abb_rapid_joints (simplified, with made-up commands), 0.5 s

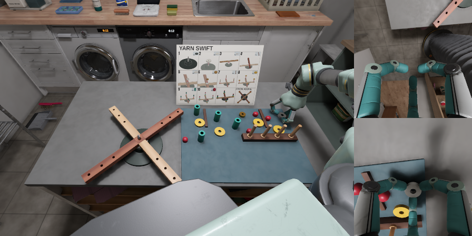R joints 79 73 -116 52 -87 70 -76, 376 -696 16, 0 0 -100, -87 -49 0, 30, tips 0 -23 132, 20 11 131, -20 11 132. L joints 120 65 -106 123 -111 114 -69, 382 317 295, 0 0 -100, 3 -100 0, 22, tips 0 19 133, 17 -10 133, -16 -10 133. Torso joints 447. Base. Head -24 50. Camera 96 -33 628, 59 -26 -77, -40 -92 0
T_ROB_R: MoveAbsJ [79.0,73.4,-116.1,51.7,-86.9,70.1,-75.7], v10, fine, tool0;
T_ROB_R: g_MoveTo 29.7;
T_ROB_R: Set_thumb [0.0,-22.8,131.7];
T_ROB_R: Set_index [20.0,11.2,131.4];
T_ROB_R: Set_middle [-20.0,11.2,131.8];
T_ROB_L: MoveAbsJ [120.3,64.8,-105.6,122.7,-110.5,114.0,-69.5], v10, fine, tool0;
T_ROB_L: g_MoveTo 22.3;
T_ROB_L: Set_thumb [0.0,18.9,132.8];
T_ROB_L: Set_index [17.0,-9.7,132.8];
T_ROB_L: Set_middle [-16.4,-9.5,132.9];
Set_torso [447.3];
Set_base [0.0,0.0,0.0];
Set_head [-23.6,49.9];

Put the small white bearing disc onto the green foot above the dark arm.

T_ROB_R: MoveAbsJ [97.3,81.3,-115.7,79.5,-109.9,85.3,-56.8], v300, fine, tool0;
T_ROB_R: g_MoveTo 14.9;
T_ROB_R: Set_thumb [0.0,-20.4,130.9];
T_ROB_R: Set_index [16.0,9.2,130.4];
T_ROB_R: Set_middle [-16.8,10.0,129.8];
T_ROB_L: MoveAbsJ [120.3,64.8,-105.6,122.6,-110.6,113.9,-69.5], v10, fine, tool0;
T_ROB_L: g_MoveTo 22.4;
T_ROB_L: Set_thumb [0.0,19.4,133.1];
T_ROB_L: Set_index [16.9,-9.5,132.7];
T_ROB_L: Set_middle [-16.3,-10.1,133.2];
Set_base [-0.1,0.0,0.0];
